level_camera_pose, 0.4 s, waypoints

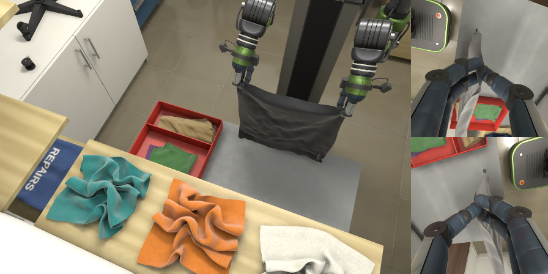R 56 802 632, -3 100 -8, 52 9 85, 0, tips 0 -6 146, 12 3 148, -12 4 148. L 352 804 510, -3 100 -8, -23 -8 -97, 0, tips 0 5 147, 12 -5 148, -12 -5 148. Base. Camera 1183, -7 88 48, 100 8 0
R514701408497600492552509585000t500500500i500500500m500500500 L588701378497600492477492403000t500500500i500500500m500500500 B500500500

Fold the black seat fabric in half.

R514698408497600493552507585000t500511495i500490496m500489495 L588698378498600493477493403000t500488494i500511495m500510495
